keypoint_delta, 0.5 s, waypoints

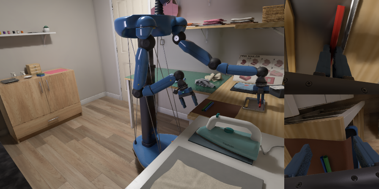R 313 517 1086, 33 90 -28, -69 43 59, 85. L 841 543 1134, 10 99 -8, 80 -13 -58, 11. Base. Camera 1380, -2 36 93, 100 6 0

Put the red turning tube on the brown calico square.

R500500500 L446478502497500503504499498 B500500500
